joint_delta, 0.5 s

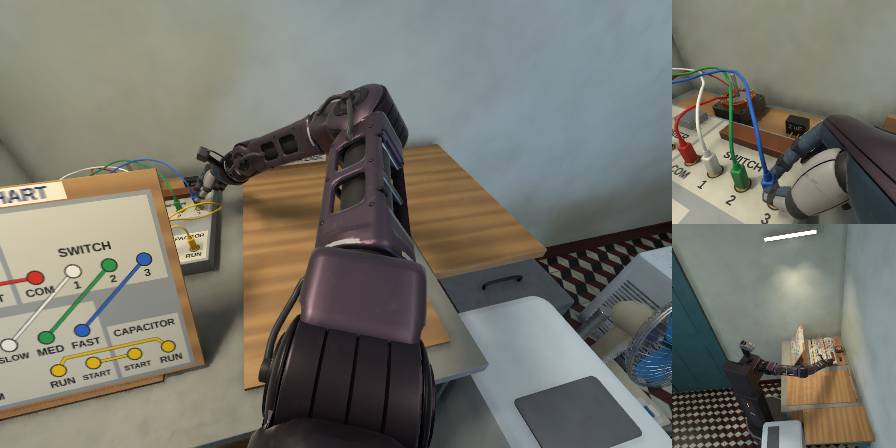R joints 3 101 -35 81 -61 8 -134, 466 -576 69, 58 38 -72, 53 -85 -3, 1, tips 14 29 105, 17 48 105, 6 38 53, -8 36 47, -18 35 43. Torso joints 576. Base. Head -80 42. Camera 64 -85 484, 13 -73 -67, -98 -17 0

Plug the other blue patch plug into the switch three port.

R482473520483480499499499t504529486i502472484r500499501l500500500 B500500500
